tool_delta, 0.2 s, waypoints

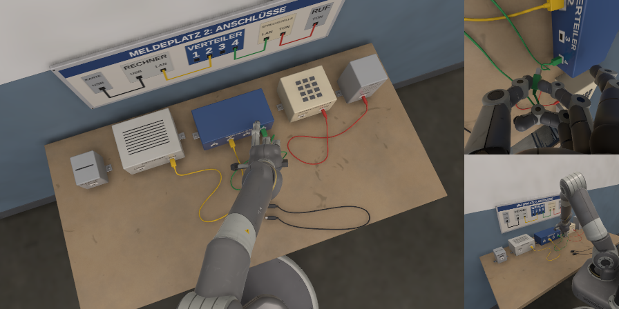R 128 1094 287, 17 85 50, -10 -50 86, 6, tips 0 -26 181, 30 91 176, 0 2 171, -30 -25 119. Base. Camera 2025, 1 97 24, 100 -1 0

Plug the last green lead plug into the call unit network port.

R481504511490494508494t500511497i500500500m500487493r500500501 B500500500
